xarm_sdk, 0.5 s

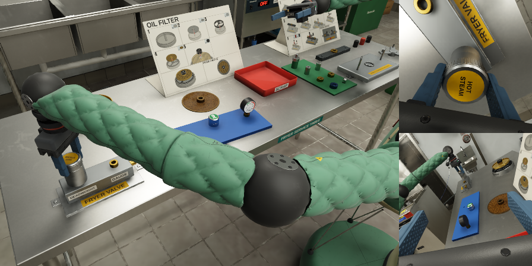R 656 -127 280, 27 96 -7, 91 -28 -31, 110. L 807 786 114, 0 0 -100, -39 92 0, 53. Base. Camera 221 1031 657, 46 -63 -63, -80 -59 1
right.set_servo_cartesian([656.1, -126.9, 280.1, -103.0, -71.3, -3.7])
right.set_gripper_position(850)
left.set_servo_cartesian([806.6, 785.6, 114.0, -179.9, 0.0, -157.2])
left.set_gripper_position(413)
base.move(0.0, 0.0, 0.0)

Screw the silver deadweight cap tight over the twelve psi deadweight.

right.set_servo_cartesian([656.1, -127.3, 280.1, -102.7, -71.4, -3.9])
left.set_servo_cartesian([806.4, 785.1, 113.8, -180.1, 0.0, -142.8])
left.set_gripper_position(506)
